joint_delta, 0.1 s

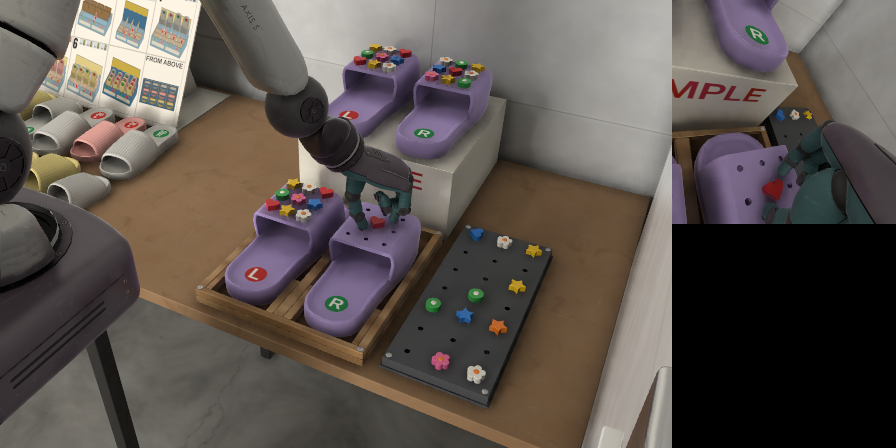R joints 1 47 -23 116 11 -15 21, 497 -204 83, 2 -2 -100, 72 -70 3, 19, tips 15 22 124, 15 68 126, 6 43 74, -10 40 66, -22 39 59. Torso joints 748. Base. Camera -232 -516 656, 71 37 -59, 46 -89 0

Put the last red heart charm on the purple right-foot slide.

R498498498501501501500500t500500501i499501500m500500500r500500500l500500500 B500500500
